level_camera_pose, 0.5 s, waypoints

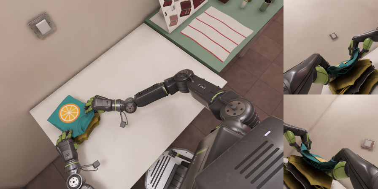R -312 848 302, -83 55 -5, -55 -83 6, 2, tips 15 34 125, 23 51 126, 4 52 127, -12 48 122, -28 49 109. L -379 849 189, -27 55 79, 26 83 -49, 3, tips 14 -36 126, 18 -54 126, 4 -54 126, -13 -47 121, -28 -49 109. Base. Camera 942, -4 91 42, 100 4 0
R422712325417555495445417506002t500500500i500500500m500500500r500500500l500500500 L405712297473555579526583451003t500500500i500500500m500500500r500500500l500500500 B500500500

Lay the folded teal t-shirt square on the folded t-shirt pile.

R423714325416554494446416504000t503525490i496485494m501492496 L406714297472554580525584452000t504474490i501516494m500509496
